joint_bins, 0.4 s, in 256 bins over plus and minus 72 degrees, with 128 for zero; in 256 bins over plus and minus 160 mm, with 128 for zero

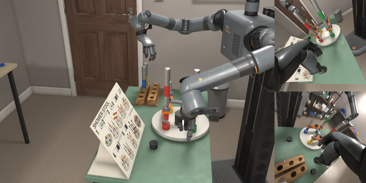R joints 37 62 -18 100 111 -100 -70, 508 -261 316, 0 1 -100, -35 94 1, 44, tips 17 16 124, 26 77 125, 6 77 124, -13 40 66. L joints 79 93 -98 92 145 -65 -96, 480 401 232, 0 0 -100, -1 100 0, 49, tips 17 -14 124, 26 -79 125, 6 -80 124, -13 -41 67. Torso joints 713. Base. Camera 801 1314 916, -12 -88 -46, -99 15 -3

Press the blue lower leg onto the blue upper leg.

123 133 127 109 125 123 103 117 128 128 128 128 128 128 128 128 128 128 128 128 128 128 128 128 128 128 128 129 128 128 128 128 128 128 128 128 128 128 128 128 128 128 128 128
